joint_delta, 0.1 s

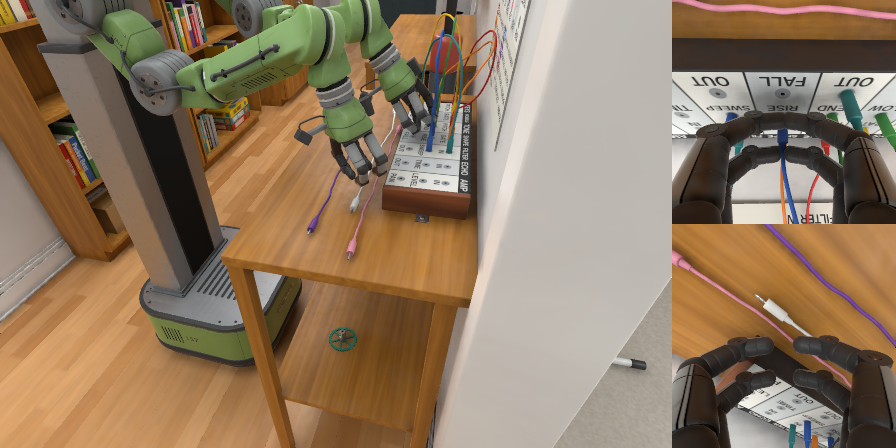R joints 1 -3 29 87 143 117 10, 552 -197 808, 30 3 -95, -63 76 -17, 16, tips 19 -16 131, 18 16 131, -18 16 131, -18 -16 131. L joints -26 1 50 49 6 -81 -39, 643 -2 832, 59 2 -81, 0 100 2, 0, tips 19 5 131, 18 -4 131, -18 -10 130, -18 8 130. Torso joints 682. Base. Camera 687 -801 1183, -25 75 -61, 96 28 -4

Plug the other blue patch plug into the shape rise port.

Rt500500501i500499500m500500500r500500501 L501502496497499504499500t499481483i500529473m500527479r500473477 B500500500
